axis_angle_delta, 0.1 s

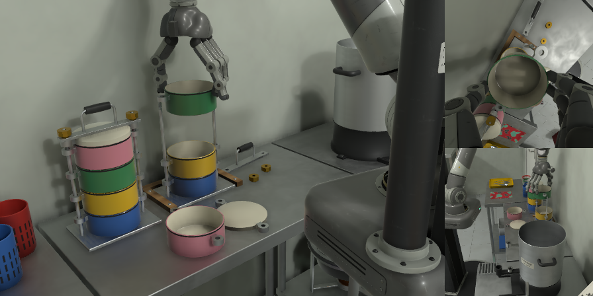R 572 202 278, 0 0 -100, -72 -70 0, 112, tips 0 -71 176, 30 61 178, 0 64 178, -30 95 176. Camera -450 570 559, 85 -37 -38, -41 -91 -4

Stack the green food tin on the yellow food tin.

position: 0.5 0.1 0.0; gripper: 9.7; thumb: 0.0 2.2 0.1; index: 0.0 -1.5 0.0; middle: 0.0 -2.0 0.0; ring: 0.0 0.0 0.0
